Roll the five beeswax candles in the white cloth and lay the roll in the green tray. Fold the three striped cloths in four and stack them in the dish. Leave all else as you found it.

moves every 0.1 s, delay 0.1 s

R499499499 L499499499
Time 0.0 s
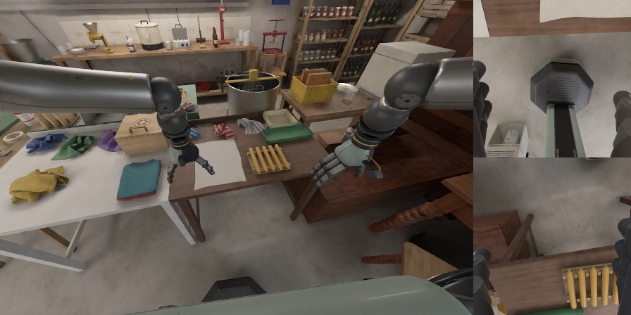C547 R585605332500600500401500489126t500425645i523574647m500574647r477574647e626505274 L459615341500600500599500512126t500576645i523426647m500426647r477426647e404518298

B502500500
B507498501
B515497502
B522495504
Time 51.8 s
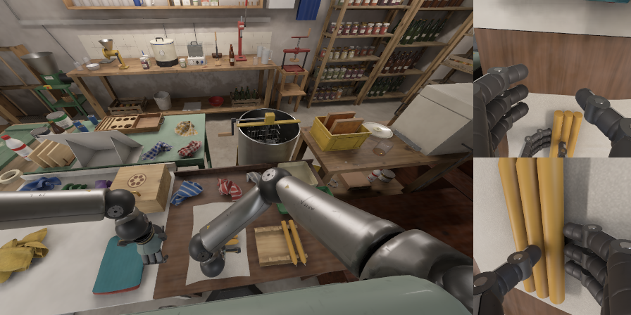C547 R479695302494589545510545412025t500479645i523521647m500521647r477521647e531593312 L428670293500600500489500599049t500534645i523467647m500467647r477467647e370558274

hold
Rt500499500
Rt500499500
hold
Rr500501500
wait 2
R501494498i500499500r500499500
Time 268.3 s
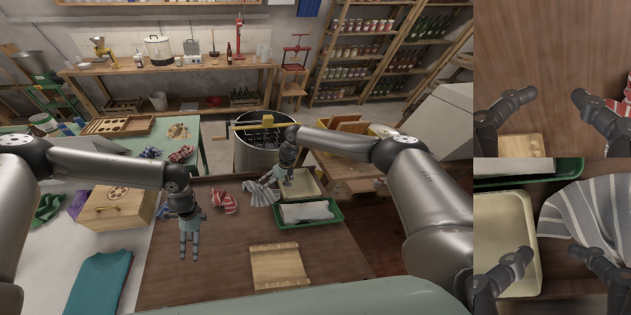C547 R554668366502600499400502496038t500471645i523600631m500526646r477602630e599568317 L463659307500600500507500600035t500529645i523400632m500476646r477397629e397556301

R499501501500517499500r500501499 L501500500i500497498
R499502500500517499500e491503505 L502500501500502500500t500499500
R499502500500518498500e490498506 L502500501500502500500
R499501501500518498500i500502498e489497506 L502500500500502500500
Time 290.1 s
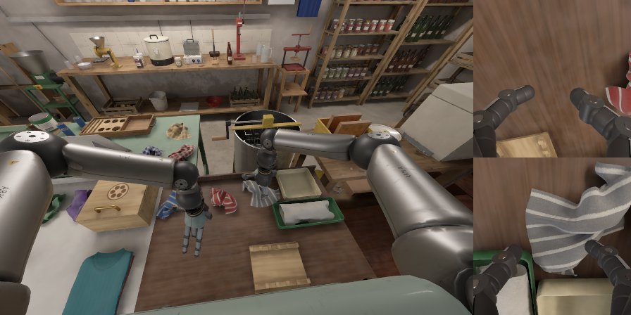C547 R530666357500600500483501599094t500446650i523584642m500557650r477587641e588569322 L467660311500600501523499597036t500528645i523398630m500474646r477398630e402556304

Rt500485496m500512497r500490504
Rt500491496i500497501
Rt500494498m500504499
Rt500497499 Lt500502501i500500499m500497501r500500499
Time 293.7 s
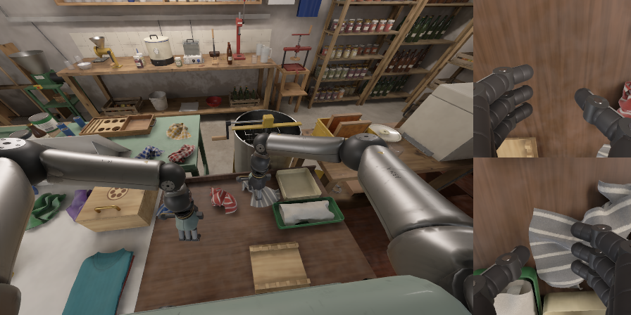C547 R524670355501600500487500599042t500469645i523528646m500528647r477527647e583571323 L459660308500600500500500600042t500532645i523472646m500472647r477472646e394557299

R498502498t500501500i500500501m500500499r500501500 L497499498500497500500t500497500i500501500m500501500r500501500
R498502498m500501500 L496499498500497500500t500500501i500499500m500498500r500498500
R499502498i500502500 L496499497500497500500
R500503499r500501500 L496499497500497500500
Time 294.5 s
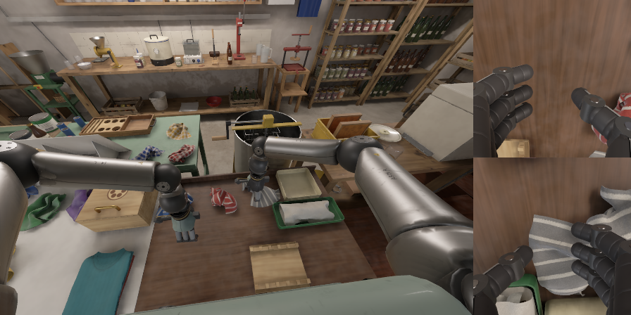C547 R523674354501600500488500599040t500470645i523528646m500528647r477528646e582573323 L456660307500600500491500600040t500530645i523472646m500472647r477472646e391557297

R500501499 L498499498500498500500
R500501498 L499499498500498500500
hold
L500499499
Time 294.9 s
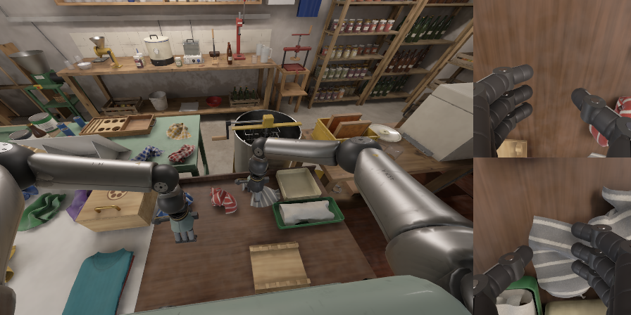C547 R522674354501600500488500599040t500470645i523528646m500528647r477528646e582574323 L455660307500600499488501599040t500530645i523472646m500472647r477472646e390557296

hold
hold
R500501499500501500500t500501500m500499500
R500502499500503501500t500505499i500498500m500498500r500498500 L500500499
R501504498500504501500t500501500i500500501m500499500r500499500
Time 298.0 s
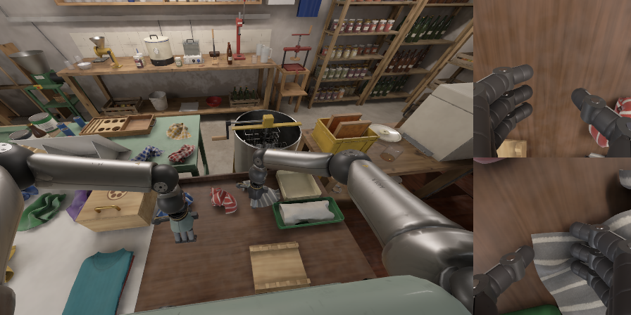C547 R523688352500600499515501599037t500472644i523526647m500526646r477527646e580583320 L455660307500600499488501599040t500530645i523472646m500472647r477472646e390557296

R500504498r500500501
R500503498i500501500
Rm500501501
hold
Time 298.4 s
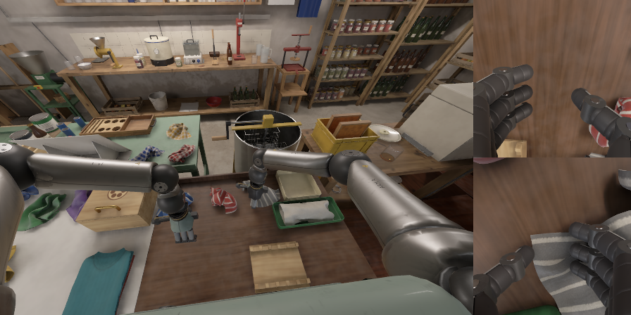C547 R523688352500600499515501599036t500472644i523526646m500526646r477526646e580583320 L455660307500600499488501599040t500530645i523472646m500472647r477472646e390557297

hold
Rr500502501
Ri500502501
Rm500502502
Rr500503501
hold
Ri500502500m500502501
hold
Ri500499500m500500501r500499500
R501503499t500503500i500497500m500498500r500497500
R501503500t500507499i500495499m500496499r500496499
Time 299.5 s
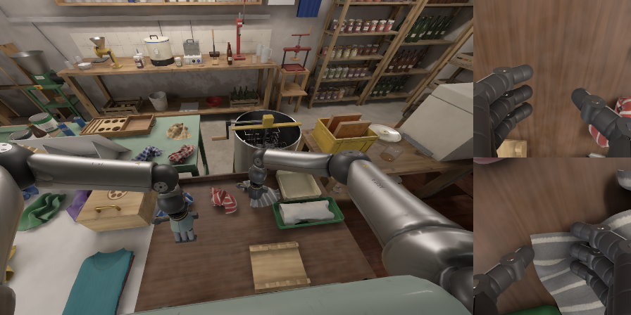C547 R523688353500600499515501599035t500472644i523527647m500525646r477525647e580583321 L455660307500600499488500599040t500530645i523472646m500472647r477472646e390557297

R501503500t500510498i500494499m500495499r500494499
R501502499t500507498i500495499r500496499
R501502498t500508498i500494499m500495500r500495499
R501502499i500494499r500496499
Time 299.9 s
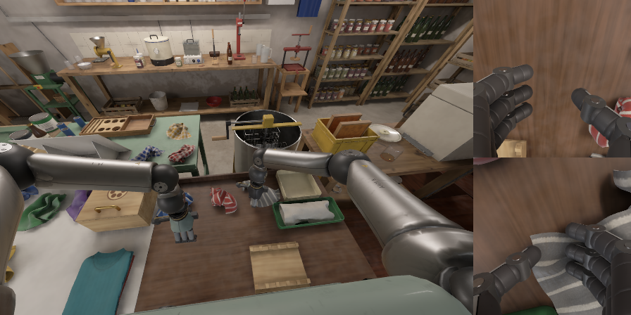C547 R523688353500600499515501599023t500481643i523521646m500521645r477520646e580583320 L455660307500600499488501599040t500530645i523472646m500472647r477472646e390557296

R501502499t500505499m500495500r500496500
R501502499t500504499i500496500m500496500r500496500
R501503499t500504499i500497500m500496500
R501503500i500497500r500497500
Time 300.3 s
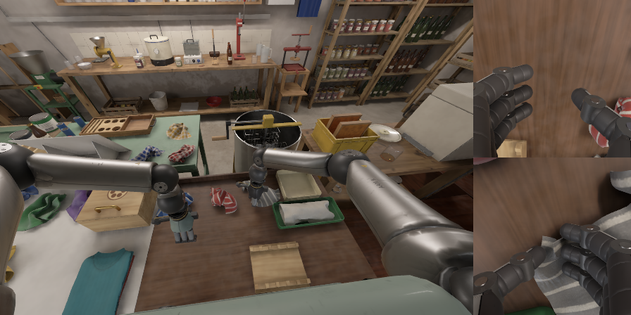C547 R523688354500600499515501599013t500485642i523516645m500516645r477516645e579583320 L455660307500600499488501599040t500530645i523472646m500472647r477472646e390557296

Rt500503500m500498500r500497500
R501502499t500503500i500498500m500498500
R501503499t500503500i500498500r500498500
R501503499i500498500m500498501r500498500
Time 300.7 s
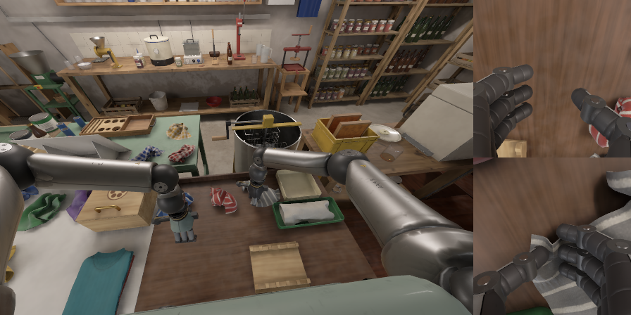C547 R523688355500600499515501599007t500488642i523513645m500513644r477512645e579583321 L455660307500600499488501599040t500530645i523472646m500472647r477472646e390557296

Rt500503500i500498500m500498501r500498500
Rt500502500
Rr500499501
Rt500500501i500500501r500500501
Rt500498501i500501501m500500501r500501501
Rt500497501m500501501
Rt500500501i500500501m500499501r500500501
R501502497t500504499i500498500m500497500r500498500
Rt500505499r500497500
Rt500505498i500497499m500496499
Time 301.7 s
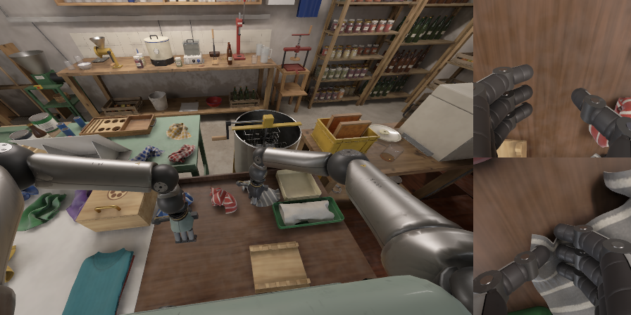C547 R523688355500600499515501599004t500490642i523510645m500511645r477509645e579583321 L455660307500600499488501599040t500530645i523472646m500472647r477472646e390557296

Rt500505498i500497499r500497499
hold
R500502497
Rm500496500
hold
R500499499500500500500
R501499498r500499500
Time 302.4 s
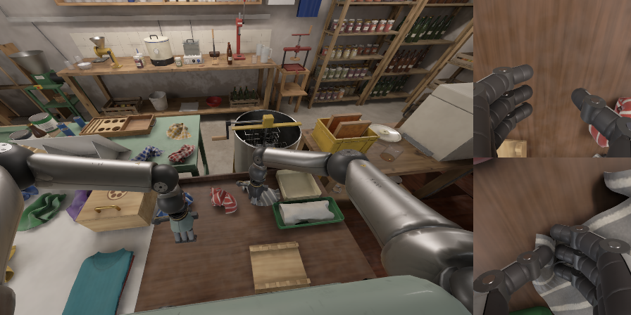C547 R523688355500600499515501599001t500491642i523508645m500510645r477507644e579583321 L455660307500600499488501599040t500530645i523472646m500472647r477472646e390557296

R501498497t500504499i500499500
R500495497m500496499r500499500
R500493497t500504499
R500491498i500499500r500498500
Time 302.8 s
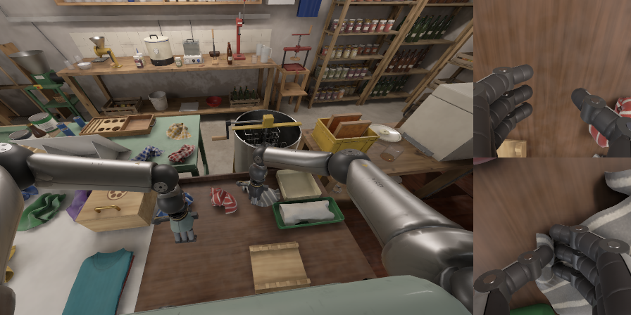C547 R523686354500600499515501599001t500492642i523507645m500510646r477507644e580582320 L455660307500600499488501599040t500530645i523472646m500472647r477472646e390557296

R500490498t500505498i500499500
R500489498m500495498
R500490498i500499500
R499490498
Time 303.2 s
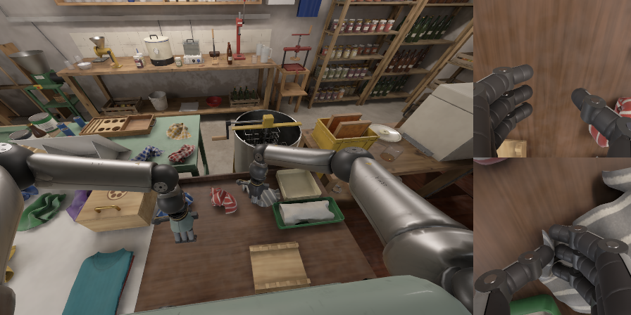C547 R523682354500600499515501599000t500492642i523506645m500510646r477505644e581580321 L455660307500600499488501599040t500530645i523472646m500472647r477472646e390557296

R499491497i500499500m500494498
R500492497r500499500
R501493498
R500495499
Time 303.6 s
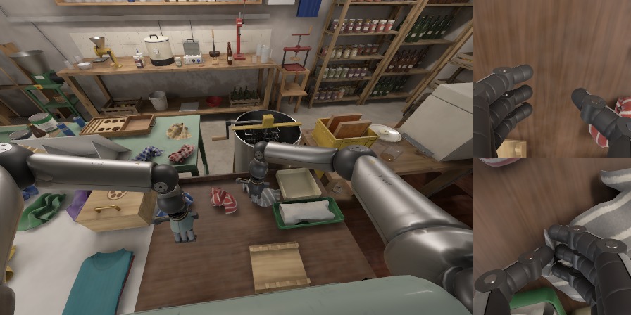C547 R523679353500600499515501599000t500492642i523505645m500510646r477505645e582579321 L455660307500600499488501599040t500530645i523472646m500472647r477472646e390557296

R500497499t500505498
R500498499
hold
hold
R501494499500497500500 L500499499
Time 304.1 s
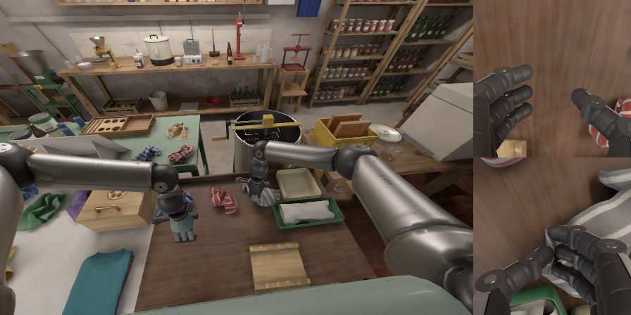C547 R523678353500600499515501599000t500492643i523505644m500510646r477505645e582579321 L455660307500600499488501599040t500530645i523472646m500472647r477472646e390557296

R501488499500494500500 L499499498
R501482499500491501500 L498498498
R500477498500488501500 L497498497
R500471499500485500500e502478505 L496498497
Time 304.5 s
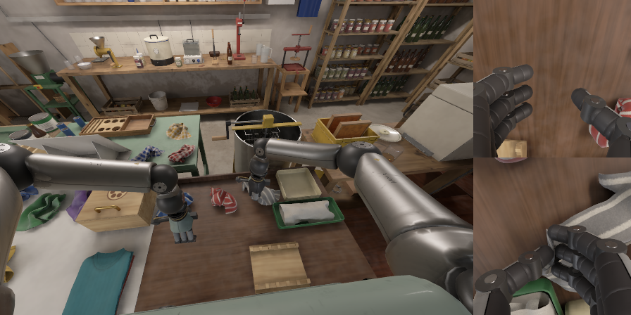C547 R523672353499600499504501600000t500492643i523505644m500510646r477505645e585574322 L454660306500600499488501599040t500530645i523472646m500472647r477472646e389557295

R500468499500483500500e501467507 L496498497
R501466499500483500500e500463507 L496498497
R501466499500482500500t500505498e500465505 L495498497
R501468499500482500500e498465504 L495497497
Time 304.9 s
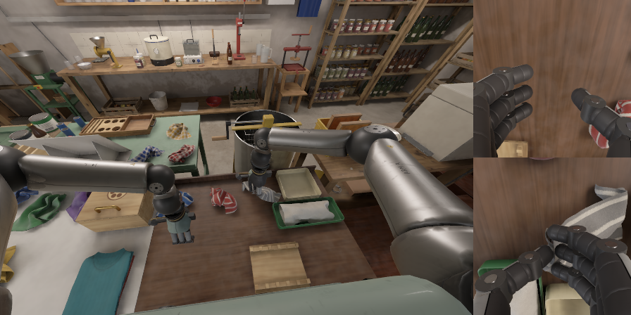C547 R523658353500600500478500598000t500492642i523505644m500510646r477505645e586559324 L452659306500600499488501599040t500530645i523472646m500472647r477472646e387556294

R501469498500483500500i500499500e498463502 L496497497
R500470497500483500500e499465500 L496498497
R500474496500483500500r500499500e499473499 L496499496
R499475495500482500500t500505498m500493498e499476498 L496497497
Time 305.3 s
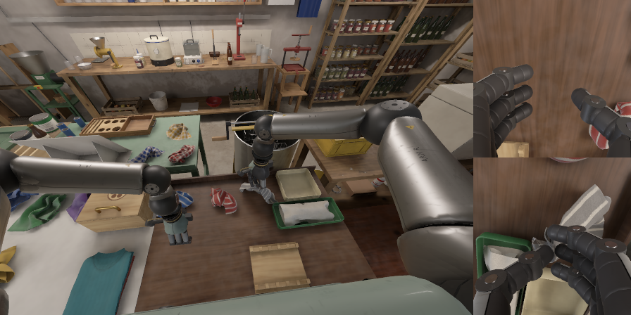C547 R524645352500600500453500588000t500493643i523505645m500511646r477505645e586543324 L450658305500600499488501599040t500530645i523472646m500472647r477472646e385555292

R499477495500483500500e497475498 L496497498
R499481493499483500500e497480498 L496499496
R499480493499482500500t500506498 L496497497
R499480493500482500500 L496498497
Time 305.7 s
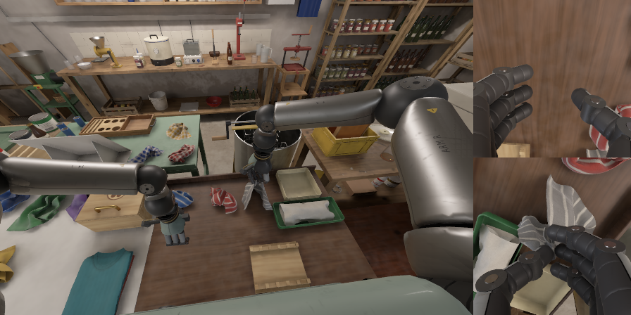C547 R523636350499600500431500572000t500493643i523504644m500510647r477504644e586535323 L448658304500600499488501599040t500530645i523472646m500472647r477472646e383555291

R499480494500483500500 L496498497
R498480493500483500500i500499500m500492498r500499500 L496498497
R498481493500483500500 L496498497
R499480493500482500500 L495498496
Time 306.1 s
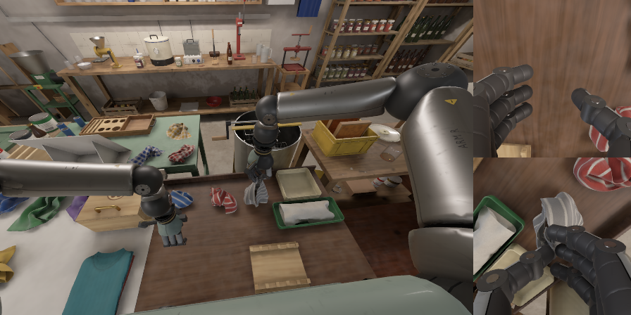C547 R522627347499600500414499551000t500493643i523504644m500511647r477503645e587529321 L446657303500600499488501599040t500530645i523472646m500472647r477472646e381554289

R499480493499482500500t500506497i500499500r500499500 L495497496
R499481493499483500500t500507497m500491497e498485496 L496497497
R498482493500483500500e498483495 L496498497
R497483491500482500500e496483495 L496498497
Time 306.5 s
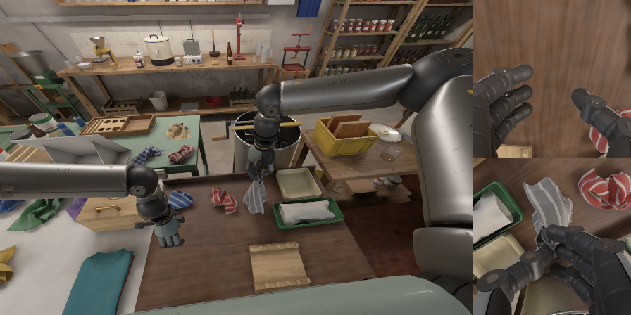C547 R522619345499600500403500526000t500493643i523503644m500511647r477502645e587523319 L444656302500600499488501599040t500530645i523472646m500472647r477472646e379554287

R496485491500482500500i500499500e494480494 L496498497
R494487490500483500500e493482495 L496498497
R493489489500483500500r500499500 L496498497501500500500
R492491488500482500500 L496497497
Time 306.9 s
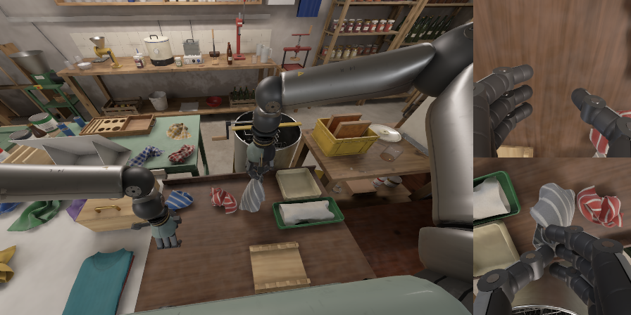C547 R519613341500600500400500499000t500493643i523502644m500511648r477502644e585515317 L442656301500600500488500599040t500530645i523472646m500472647r477472646e378554285

R491493487500482500500 L496497497
R490494487500483500500 L496498498
R489495487500482500500 L496498497
R489495487500483500500 L496498497
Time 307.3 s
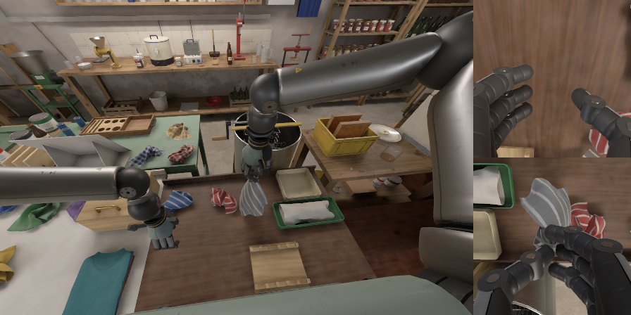C547 R515611336500600500404500472000t500493643i523502644m500511648r477502644e582513316 L440655300500600500488500599040t500530645i523472646m500472647r477472646e376553283

R490495486500483500500t500507497 L496498497
R490496486500482501500e491493498 L496498497
R490496486500483501500 L496497497
R490495486500483500500 L496497497
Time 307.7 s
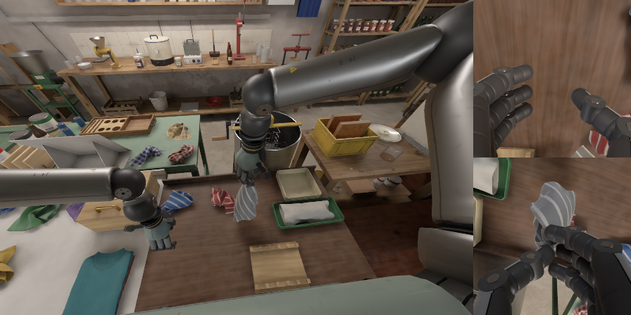C547 R510609330499600500415500447000t500494643i523502644m500511648r477501644e579510315 L438654299500600500488500599040t500530645i523472646m500472647r477472646e374553280

R489495487500482500500 L497498497
R489496487500482500500 L496498497
R490496486500483500500m500490496 L496498497
R490495486500483500500 L496498497
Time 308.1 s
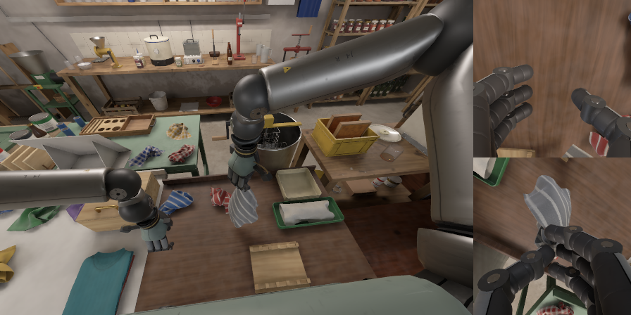C547 R505607324500600500432500426000t500494643i523502644m500511648r477501644e574508315 L436654298500600500488500599040t500530645i523472646m500472647r477472646e372552278

R490495487500483500500 L497497497
R491496488500484500500 L497497497
R493497489500486500500e491494498 L498498497
R495497491499490501500e493495497 L499498498
